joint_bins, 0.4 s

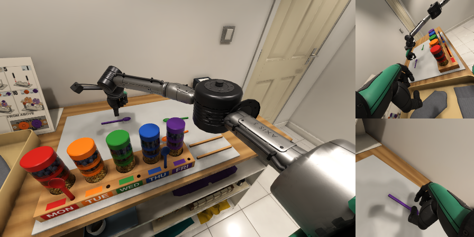R joints 95 5 -92 49 61 -62 54, 701 5 63, -1 1 -100, 100 -3 -1, 4, tips 17 32 105, 18 60 106, 6 43 73, -10 40 65, -21 39 59. L joints 66 72 -34 78 122 -90 -61, 496 390 211, 8 -23 -97, -36 90 -24, 16, tips 17 -25 106, 17 -68 108, 6 -43 74, -10 -40 66, -22 -39 59. Torso joints 237. Base. Head -23 31. Camera 142 -34 441, 71 -33 -62, -38 -92 5

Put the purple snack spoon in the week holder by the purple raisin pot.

121 121 127 117 124 133 130 25 128 125 130 127 132 130 128 128 128 128 128 128 128 128 129 128 128 128 127 128 128 128 42 128 128 128 128 128 128 128 128 128 128 128 128 128 128 128 128 128 128 128 128 128
